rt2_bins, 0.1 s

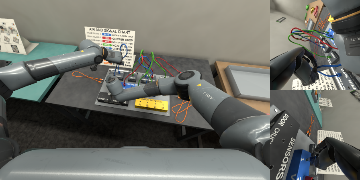R 583 137 94, 48 -31 -82, 62 78 6, 6, tips 16 37 123, 24 57 124, 6 60 126, -13 52 121. L 652 113 223, 55 0 -83, -1 100 -1, 0, tips 18 -37 109, 24 -51 110, 6 -45 64, -14 -42 56. Base. Head 0 57. Camera 120 0 715, 54 0 -84, 0 -100 0

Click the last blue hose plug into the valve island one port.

0 128 128 128 128 128 128 255 128 128 128 128 128 128 128 128 128 128 128 128 128 128 128 128 128 128 255 128 128 128 128 128 128 128 128 128 128 128 128 128 128 128 128 128
